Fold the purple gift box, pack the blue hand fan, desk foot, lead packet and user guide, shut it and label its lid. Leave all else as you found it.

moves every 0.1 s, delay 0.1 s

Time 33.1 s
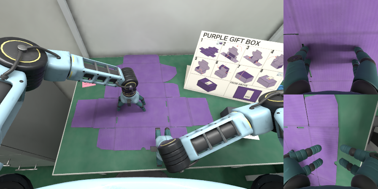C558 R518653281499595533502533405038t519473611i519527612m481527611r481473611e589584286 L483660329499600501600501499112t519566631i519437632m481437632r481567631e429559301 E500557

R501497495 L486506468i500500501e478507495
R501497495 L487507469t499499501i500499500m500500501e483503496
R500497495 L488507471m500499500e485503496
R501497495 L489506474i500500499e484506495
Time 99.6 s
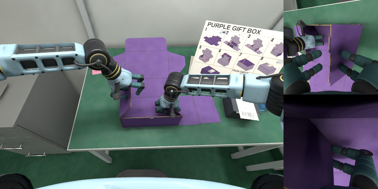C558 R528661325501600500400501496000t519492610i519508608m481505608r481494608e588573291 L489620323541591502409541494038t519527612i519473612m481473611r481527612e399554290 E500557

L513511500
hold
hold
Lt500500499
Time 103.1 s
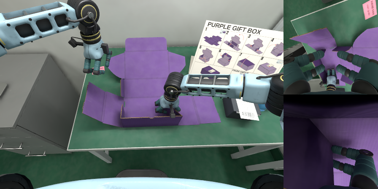C558 R528661325501600500400501496000t519492609i519508608m481506607r481494608e588573291 L456608344499599490531510595025t519521609i519479609m481479609r481521609e405547293 E500557

L511533537510562500500
L524541527512560500500
L534546515513556500500
L540543501513547501500
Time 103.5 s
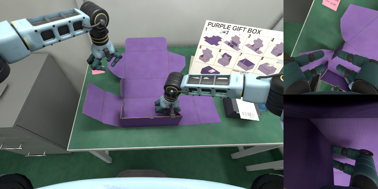C558 R528661324501600500400501496000t519492609i519508608m481506607r481494608e588573291 L459618356496600501586503551025t519521609i519479609m481479609r481521609e413552297 E500557

L538535491511535501500
L527521489508521500500
hold
L504503496
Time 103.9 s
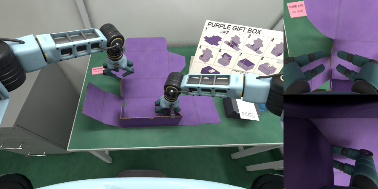C558 R528661324501600500400501496000t519492609i519508608m481506607r481494608e588573291 L471630356498599514600501508025t519521609i519479609m481479609r481521609e417558298 E500557

hold
hold
L500500499500500500500
L499510501t500495500i500505500m500505500r500495500
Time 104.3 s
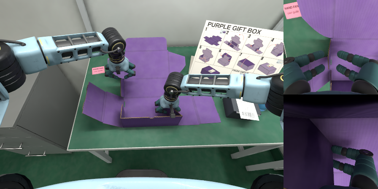C558 R528661324501600500400501496000t519492609i519508608m481506607r481494608e588573291 L473631356499599516600500505025t519521609i519479609m481479609r481521609e417558298 E500557

L498527504
L498540506t500495500i500505500m500505500r500495500
L498543507t500495500i500505500m500505500r500495500
L498533505t500495500i500505500m500505500r500495500
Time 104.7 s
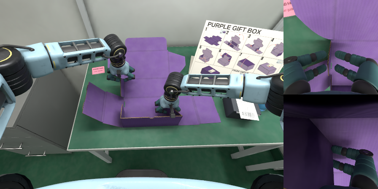C558 R528661324501600500400501496000t519492609i519508608m481506607r481494608e588573291 L472640357499599516600500505015t519515609i519484609m481484609r481516609e419561298 E500557

Lt500495500i500505500m500505500r500495500
L499507500t500495500i500505500m500505500r500495500
Lt500495500i500505500m500505500r500495500
L500500498500501500500t500495500i500505500m500505500r500495500
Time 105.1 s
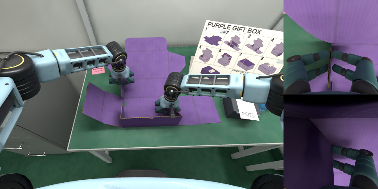C558 R528661324501600500400501496000t519492609i519508608m481506607r481494608e588573291 L472647358499599516600500505003t519509609i519490609m481489609r481510609e422566298 E500557

L500500498t500496500i500505500m500505500r500495500
L501500497t500499499i500501499m500501499r500499499
L501500496i500501498m500502498r500498498
L501500496501500500500
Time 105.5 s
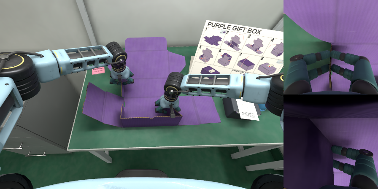C558 R528661324501600500400501496000t519492609i519508608m481506607r481494608e588573291 L472647358499599516600500504000t519506610i519492609m481492609r481508609e422566298 E500557

hold
Lt500499499r500499499
Lt500498498i500504497m500504497r500496497
Lt500496497i500506496m500506496r500494496
Lm500506496r500494496
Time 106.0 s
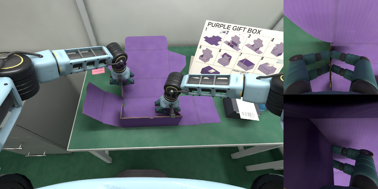C558 R528661324501600500400501496000t519492609i519508608m481506607r481494608e588573291 L472647357499599516600500504000t519506608i519493608m481492608r481507608e421566298 E500557

R500501499t500505498i500493495m500497498r500504497
R499495502t500502499i500498498m500499499r500501499
R499489507t500499500i500501500m500501500r500499500
R497483516t500497500i500503500m500503500r500497500
R494481523t500495500i500505500m500505500r500495500
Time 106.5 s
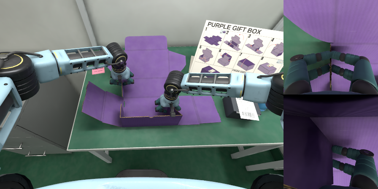C558 R528659326501600500400501496003t519490610i519509608m481507607r481493608e588572291 L472647357499599516600500504000t519505608i519494607m481493608r481507608e421566298 E500557

R484485518t500485499i500515501m500516501r500484500
R474491509t500476508i500527512m500527512r500473511
R468498499t500473519i500528521m500527521r500473520
R470506494500499501500t500483517
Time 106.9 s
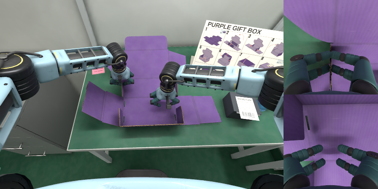C558 R522654331501600500400501496040t519471615i519527615m481525614r481475614e584571293 L472647357499599516600500504000t519505608i519494607m481493608r481507608e421566298 E500557

R479513491m500513511r500487511
R488517491t500497503i500504503
R495516493m500504502
R498513496
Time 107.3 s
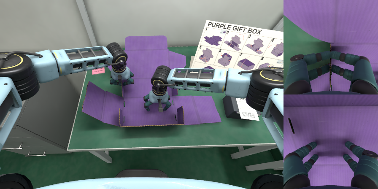C558 R516659329500600499400500495069t519458629i519543629m481542629r481458629e578574295 L472647357499599516600500504000t519505608i519494607m481493608r481507608e421566298 E500557

R500508498
R500508498
R500508498500500500500
Rm500502501
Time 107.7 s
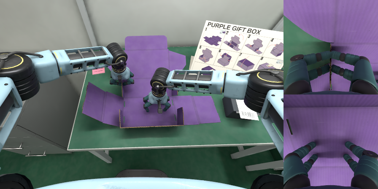C558 R515660329500600500400500495070t519456629i519542629m481542629r481457629e577575296 L472647358499599517600500504000t519505608i519494607m481493608r481507608e421566299 E500557

hold
Ri500502501
Rt500501501m500503501r500501501 L500497496502500500500
L502493489506500500500e489490499
Rm500504501 L502489481510500500500
R501508498i500503501 L502487475513500501500
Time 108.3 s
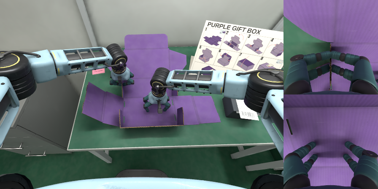C558 R515660329500600500400500495070t519456629i519542629m481541629r481457629e577575295 L473646356499598520600500504000t519505608i519494607m481492608r481507609e420565298 E500557

Rm500505500 L502488469514500501500r500494495
Rt500502500i500503500 L502491466515500501500m500506495
Ri500503500 L502495463516500500500
Rm500504500 L502499461516500500500
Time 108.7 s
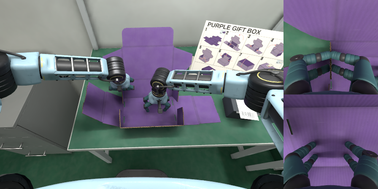C558 R515660329500600500400500495070t519457629i519542629m481543629r481457629e577575296 L473642347498593537600500505000t519505608i519494607m481493609r481507609e412561296 E500557

L502503462516500500500
Rt500501501 L502507465515500501500
Ri500503501 L502508472512500501500
Rm500503500 L502508481508500500500r500493494
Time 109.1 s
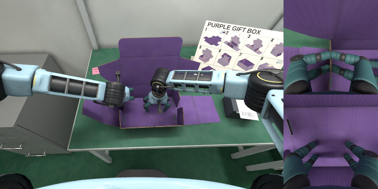C558 R515660329500600500400500495070t519457629i519543629m481544629r481457629e577575296 L474643335497584555600500505000t519505608i519494607m481493609r481507609e408562294 E500557

L502506490
Rm500502500
L502504495
Rm500501500
Rt500501500
hold
R501505499500500500500t500503495i500498493m500495493r500504493
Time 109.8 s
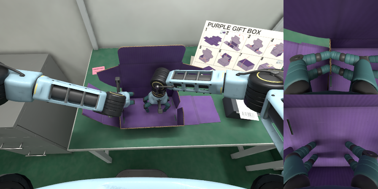C558 R515660329500600500400500495070t519457630i519543629m481545629r481457629e577575296 L474644333498580559600499505000t519504607i519494607m481493609r481507609e408565293 E500557

R503487496500493500500t500514484i500486483m500484483r500515483
R505466493500488500500t500515484i500485484m500484484 L501504496
R509444491501489501500t500507495i500495499m500495499r500504499e524469500
R515438490500496500500t500504498i500490496m500490496r500509496
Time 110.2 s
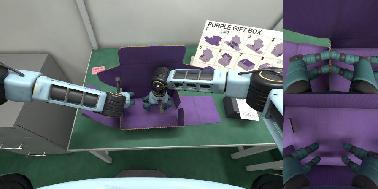C558 R516656328500600500401500489047t519469617i519532617m481532617r481469617e579573295 L474644331498581559600499505000t519504607i519494607m481493609r481507609e408565293 E500557

R524441492500504500500t500500499i500498499m500498499r500501499
R534449493499510500500t500505496i500491494m500491494r500509494
R546465495499509500500t500508495i500488493m500488493r500512493 Lt500499500i500504498m500506494
R554484495499506500500t500499499i500502499m500502499r500498499
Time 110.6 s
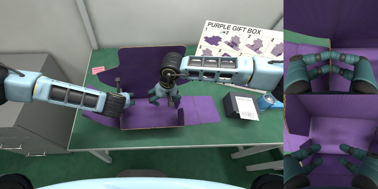C558 R522637325500600501401500489038t519472614i519526615m481526615r481474615e590563293 L474644331498581559600499505000t519504607i519494607m481493608r481507609e408565293 E500557

R549509496t500503496i500496495m500496495r500504495
R537530497t500496500i500507500m500507500r500493500
R520542498
R509541499500500499500
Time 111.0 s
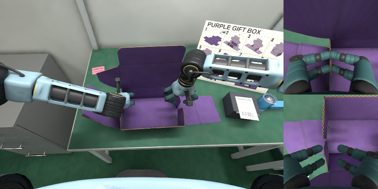C558 R538637324499600500400499494030t519476610i519522611m481522610r481478611e601562285 L474644332498581559600499505000t519504607i519493607m481493608r481507609e407565293 E500557

R502529499
hold
hold
hold
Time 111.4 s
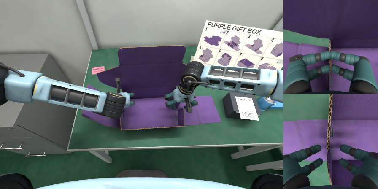C558 R540648324500600500400500494038t519473612i519527612m481527612r481473612e600566285 L474644331498581559600499505000t519504607i519494607m481493608r481507608e407565293 E500557

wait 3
R499499500e497498503
Re497498503 Lt500499501i500504499r500493493
hold
hold
